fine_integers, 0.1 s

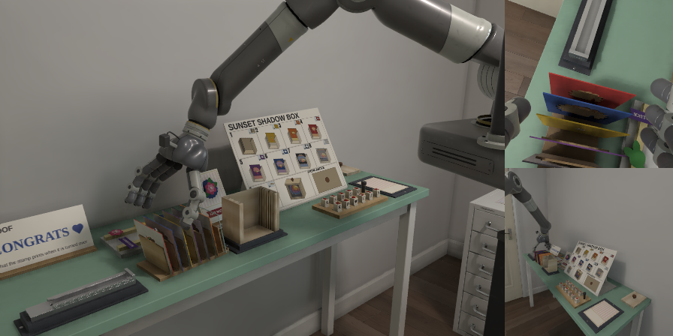R 346 705 150, -17 50 -85, 85 51 13, 124, tips 0 -75 176, 30 73 178, 0 73 178, -30 73 178. Camera -643 906 538, 88 -38 -29, -39 -92 -1
34611,70462,14977,-12808,-23623,-5251,12439,0,-7513,17605,3034,7257,17807,0,7256,17807,-3034,7257,17807

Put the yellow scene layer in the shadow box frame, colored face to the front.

34777,70098,13247,-12871,-23604,-5277,12084,0,-7413,17605,3034,7157,17807,0,7156,17807,-3034,7157,17807
